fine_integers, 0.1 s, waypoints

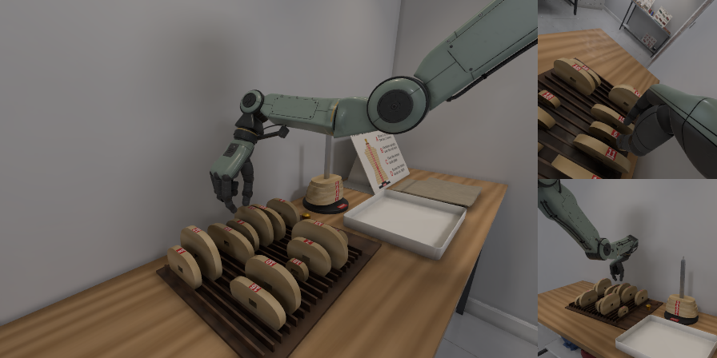R 710 115 149, -1 -11 -99, 11 99 -11, 11, tips 20 34 149, 21 77 150, 8 52 90, -13 48 80. Camera 285 552 416, 57 -76 -31, -81 -59 -2
70990,11520,14861,-1747,-31248,1725,1142,1954,3427,14896,2072,7741,14988,813,5216,8979,-1337,4820,7955

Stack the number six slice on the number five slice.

70973,11535,14127,-1762,-31281,1668,1162,1931,3444,14897,2005,7807,15013,827,5210,8892,-1336,4820,7965
